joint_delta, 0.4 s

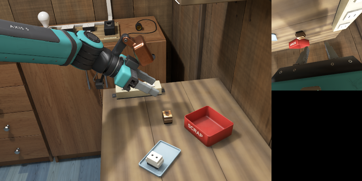R joints -5 -12 128 -64 41 91, 626 -80 888, 59 -54 -60, 68 73 1, 54. Camera 137 -481 1290, 60 58 -55, 66 -75 -6

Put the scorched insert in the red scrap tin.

R575479539478434482500
